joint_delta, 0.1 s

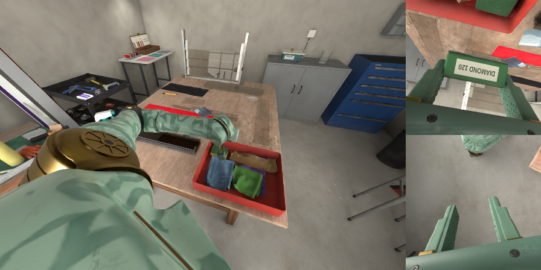R joints 107 36 -95 85 162 -132 -58, 460 -201 365, -31 0 -95, 35 93 -12, 41. L joints 46 63 -55 131 59 -115 -55, 467 347 254, 63 36 -68, -50 86 -1, 68. Torso joints 391. Base. Head 50 42. Camera 102 64 655, 48 57 -67, 77 -64 0

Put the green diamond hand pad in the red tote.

L463491473478421550498496 B500500500
